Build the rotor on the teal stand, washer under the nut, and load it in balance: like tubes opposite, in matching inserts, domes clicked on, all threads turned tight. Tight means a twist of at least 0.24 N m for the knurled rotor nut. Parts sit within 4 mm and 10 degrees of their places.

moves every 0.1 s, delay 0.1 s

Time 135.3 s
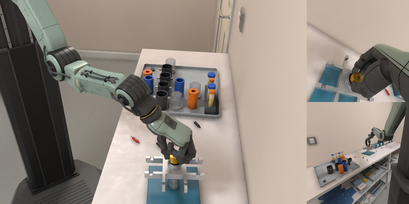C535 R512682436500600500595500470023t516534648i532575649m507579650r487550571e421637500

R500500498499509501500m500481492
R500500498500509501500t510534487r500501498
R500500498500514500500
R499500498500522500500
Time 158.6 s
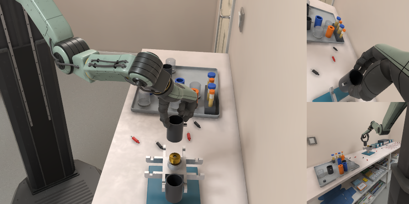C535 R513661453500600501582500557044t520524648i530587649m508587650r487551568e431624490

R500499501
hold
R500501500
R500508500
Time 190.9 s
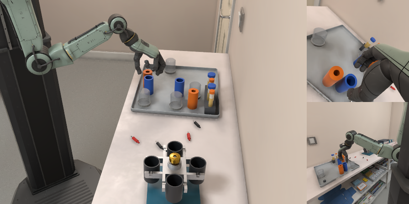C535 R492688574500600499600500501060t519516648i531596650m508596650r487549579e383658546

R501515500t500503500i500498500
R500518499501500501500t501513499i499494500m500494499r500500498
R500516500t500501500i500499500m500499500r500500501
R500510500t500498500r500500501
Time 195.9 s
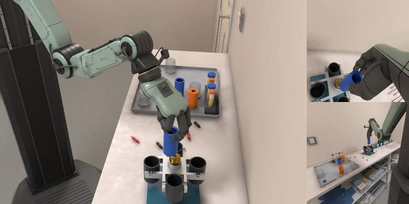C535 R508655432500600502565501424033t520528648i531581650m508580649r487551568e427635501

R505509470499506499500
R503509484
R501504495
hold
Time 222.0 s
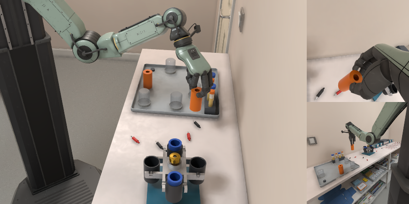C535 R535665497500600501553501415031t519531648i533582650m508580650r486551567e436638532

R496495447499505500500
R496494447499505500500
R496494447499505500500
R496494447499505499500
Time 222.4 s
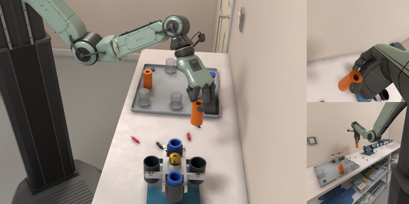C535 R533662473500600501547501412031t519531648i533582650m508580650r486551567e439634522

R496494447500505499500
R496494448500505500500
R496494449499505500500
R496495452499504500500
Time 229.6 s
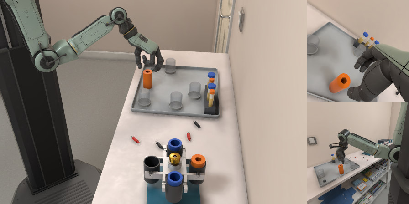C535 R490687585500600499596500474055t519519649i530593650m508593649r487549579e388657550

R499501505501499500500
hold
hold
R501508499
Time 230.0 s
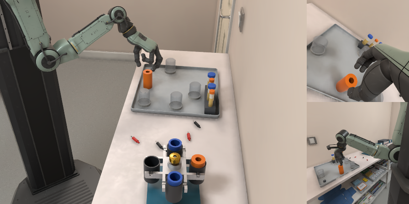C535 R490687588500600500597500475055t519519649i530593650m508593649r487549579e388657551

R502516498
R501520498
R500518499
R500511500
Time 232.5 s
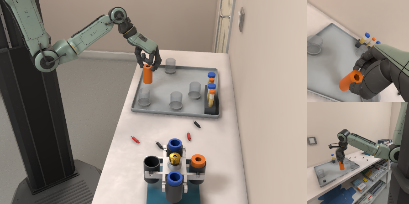C535 R490684583500600500596500472032t520531648i531582650m508582649r487549572e388658550

R502474453500509500500
R502479451499510500500r500501497
R501484449499510501500
R502486448499511500500
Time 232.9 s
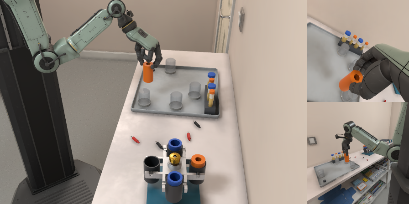C535 R491672561500600501591500458032t520531648i531582650m508582649r487551568e390657548

R502488447499511500500
R502490447499511500500
R502491447499511500500
R502493447499511500500
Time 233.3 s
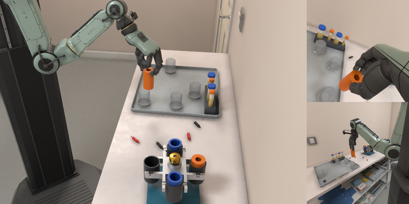C535 R491667540500600501584501446032t520531648i531582650m508582649r487551568e392657545

R502494446499511500500
R503495446499510500500
R503495446499511500500
R502496446499511500500
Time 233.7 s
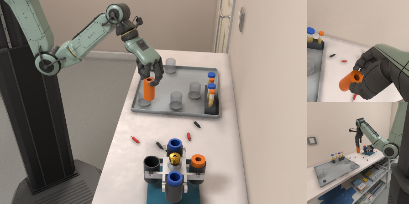C535 R492664514500600501573501432032t520531648i531582650m508582649r487551568e398656540

R502496447499511500500
R502496447499511500500
R502496446499511500500
R502496445499511500500
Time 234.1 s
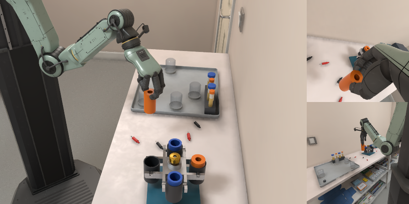C535 R493662494500600501562501422032t520531648i531582650m508582649r487551568e403654535

R502496446499511500500
R503496446499511500500
R503496447499511500500
R502496446499511500500
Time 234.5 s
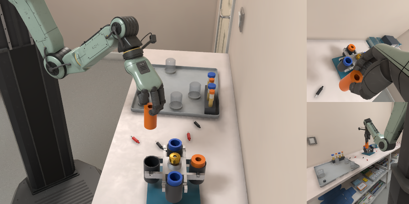C535 R493661470500600501549501413032t520531648i531582650m508582649r487551568e411651526

R502496447498511500500
R502496448498510500500
R502496455499509500500
R501497466499507500500
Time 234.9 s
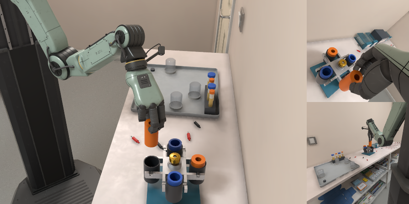C535 R494659444500600501533501406032t520531648i531582650m508582649r487551568e420643513

R501498480499504500500
R501499492
hold
hold
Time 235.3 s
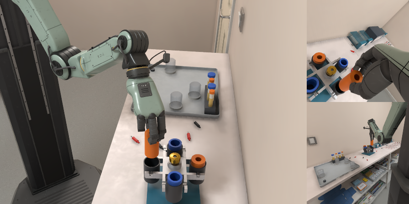C535 R494658437500600501528501404032t520531648i531582650m508582649r487551568e421642510

R499507501499501499500
R499516501
R499521501499500499500
R500522500
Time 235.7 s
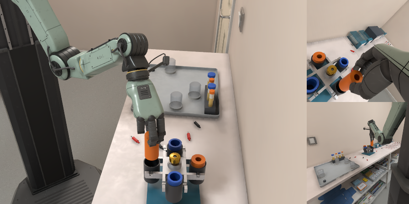C535 R494662437500600500527500404032t520531648i531582650m508582649r487551568e420643511

R500525500
R500528500
R499536501
R499543500
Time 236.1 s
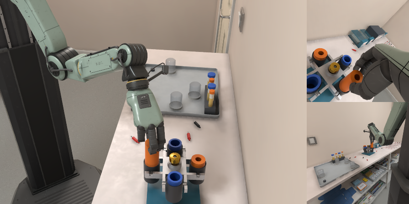C535 R494669437502600498527498404032t519531648i531581649m508582649r487551568e417645513

R500540500
R499536501
R498528501
R496531501
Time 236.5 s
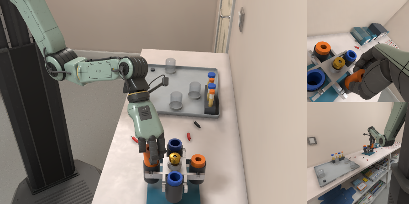C535 R495679436502600498527497404028t522532648i530576648m507582648r487551568e415646515

R497533500
R497533500
R497523501
R496513501
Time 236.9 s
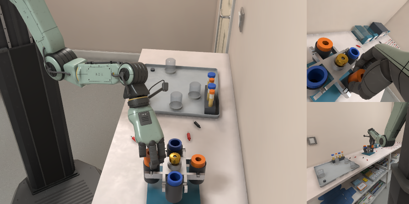C535 R495684436503600497528497404028t523532648i530576648m507582648r487551568e414647516

R496511501
hold
hold
R497505500t500523493i499491498m500489497
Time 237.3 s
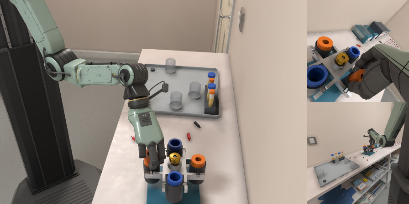C535 R495684437502600498527497404028t523532648i530576648m507582648r487551568e414647516

R497500500t500499500i500499500m500499500
R498499500i500501500m500500499
Rm500501500
Rt499501500i500501500
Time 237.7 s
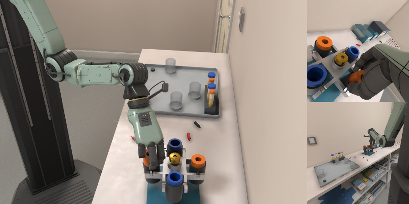C535 R494684436501600499527498404032t524529648i531578648m507583648r487551568e414647516

Rt499500500i500501500m500501500
Rt499496499i500505500m500504500r500500501
R500499500t497490500i500512501m501510501r500498506
R500489500t497490500i500514501m501511501r500499506
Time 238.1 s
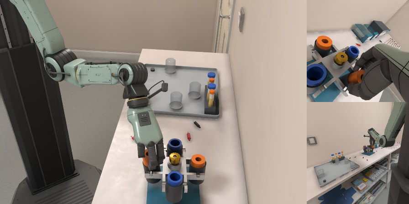C535 R494684437501600499527499404038t523527648i531581648m507586649r487551569e414647516

R500478500t497495501i500509501m501506501r500499507
R499475500i500503501m500501501r500499506
R499479499501500501500m500498500r500499505
R500488499m500498500
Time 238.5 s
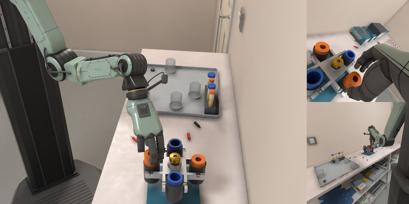C535 R494674437501600499527499404055t520519649i531593650m508594650r487548578e416646514

hold
R500500500m500499500
hold
hold
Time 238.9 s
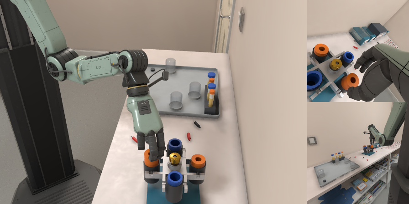C535 R494673437500600500527500404054t520520649i531592650m508592650r487548579e417645514

hold
Rt500504500i500496500m500497500
Rt500507500i500493500m500493500
Rt500510500i500490500m500490500
Rt500511500i500490500m500489500
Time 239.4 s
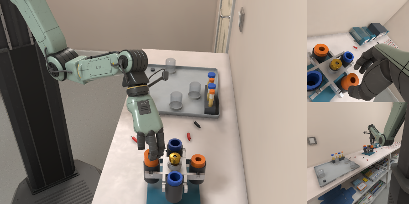C535 R494673436500600500527500404040t520526649i531585650m508586650r487548579e417645514

Rt500511500i500489500m500489500
Rt500505500i500494500m500495500
Rt499503500i500495500m500496500
Rt500502499i500498499m500498499
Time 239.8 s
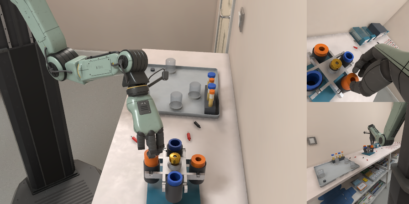C535 R494673436500600500527500404022t520535649i531575650m508576650r487548579e417645514

Rt501514496i499492498m500492497r500500498
Rt500502500i500499500m500499500r500500501
Rt500506499i500497500m500498500r500500499
Rt499495502i500504501m500503502r500500501
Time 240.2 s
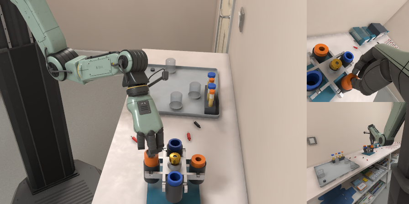C535 R494673436500600500527500404011t520542647i530571649m508572649r487548579e417645514

hold
Rr500500501
Rm500501500
R500503500
R500509500
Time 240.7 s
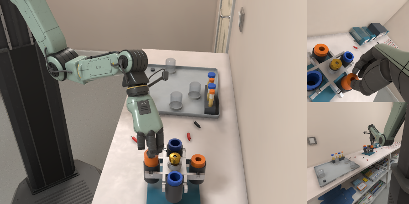C535 R494673436500600500527500404017t519539649i530574650m508574650r487548580e417645514

R500514500500499500500
R500515500
R499520501
R499527500i501501500
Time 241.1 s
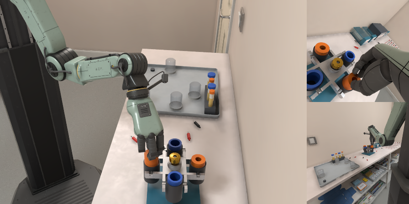C535 R494676436501600499528499404017t519538649i530574650m508574650r487548580e416646514

R499532501
R499534501t501501500i501501501
R499534501
R498533501i501501501
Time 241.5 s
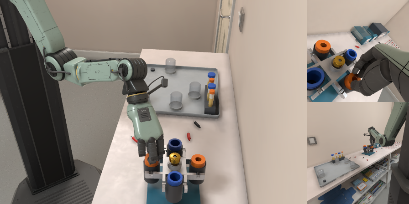C535 R494681436502600498528498404017t519537649i530573649m508574649r487548580e415646515

R498529502t502502500
R498522502i501502501m501501502
R499511501
R499499501
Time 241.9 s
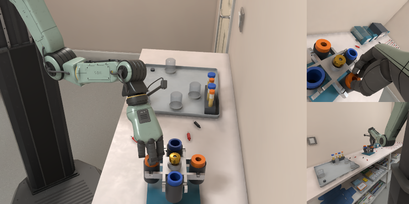C535 R494681436502600498528497404017t519537649i531574650m508574649r487548580e415646515

R499489502m500502501
R499483501m500502501
R499484500t499500500i499500500m499500500
hold
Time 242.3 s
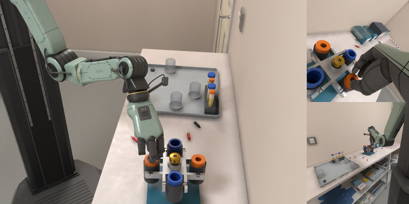C535 R494676436500600499528499404017t520539649i531575650m509575651r487548580e416646514

Rm500499499
hold
hold
R500506501
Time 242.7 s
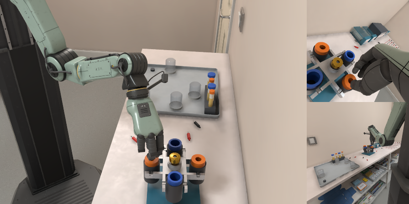C535 R494676436500600500528500404017t519538649i531575650m508574650r487548580e416646514

R500512501501501501500
R500515501
R501515500500500500500
R500516500
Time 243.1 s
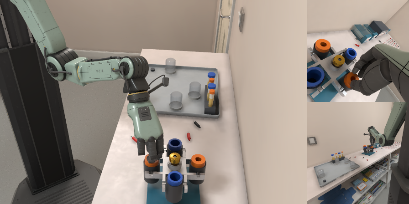C535 R494680437499600501527501404017t519538649i530575650m508574650r487548580e416646514

R498517501
R498523501m500502501
R498530501
R498536501m500503502
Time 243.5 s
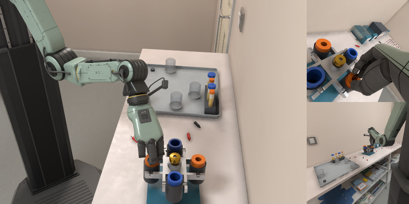C535 R494681436502600498528498404016t519538649i530573650m508572649r487548580e415646515

R498539501i501502501
R498533502t501501500m500504502
R498523502i502503501
R499509501t501502500m500505502
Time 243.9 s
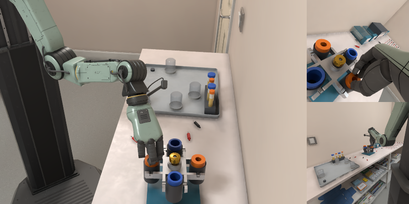C535 R494681436502600498527497404016t519537649i530573649m508572649r487548580e415646515

R499495501t501502500i501504501m500505503
R499486501
R499481501i500501501m500501501
R499487501t500499500i500499500m500498499
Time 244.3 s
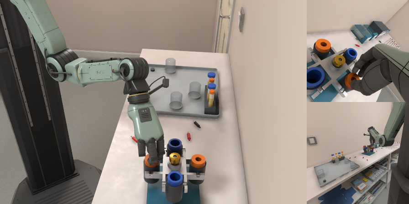C535 R494678436500600500528500404019t520539649i531576650m508577652r487548580e416646514

hold
Ri499498499m500498499
hold
hold
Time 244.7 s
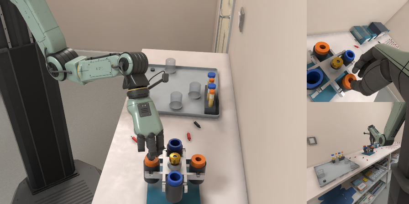C535 R494676437500600500528501404017t520538649i531574650m508575650r487548580e417645514

hold
R499500500
R499500500
hold
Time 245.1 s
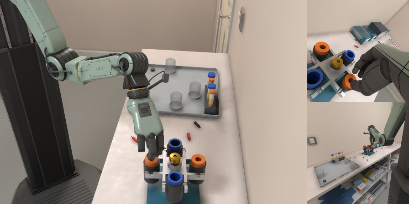C535 R494675437500600500528501404017t520538649i530574650m508575650r487548580e417645514

hold
R504497508500498500500t500496500i500504500m500504499
R510495518500496500500t500493500i500507500m500507499
R517497531500494500500t500490500i500510500m500510500
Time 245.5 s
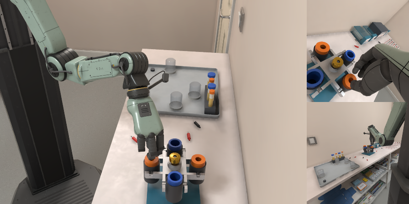C535 R494675438500600501529501404019t520537649i530575650m508575650r487548580e417646514

R523501541500492500500t500489500i500511500m500511500
R526503545500491500500
R527503546500491500500m500504500
R526503546500491500500
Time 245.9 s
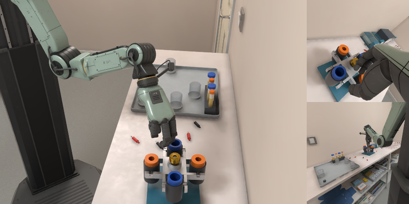C535 R504675454499600500539500408043t519525649i530587650m508588649r487548580e418647520

R526503546501490500500
R526503547501490500500
R526503547500491500500
R526503546500491499500
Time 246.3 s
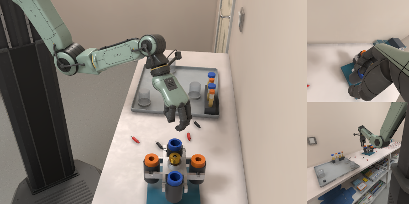C535 R516676474499600500552500415046t519524649i530589650m508589650r487548580e421647527

R526502546501490499500
R526502546501490500500
R527502546501491500500
R527503546501491499500
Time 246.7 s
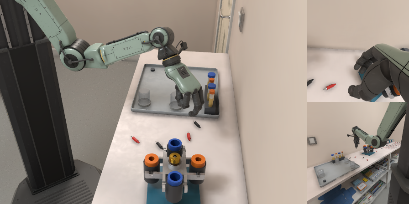C535 R529677497499600499565500424046t519524649i530589650m508589650r487548580e427645535

R526503547500490499500
R526503547500490500500
R526503546501490500500
R526502546501491499500
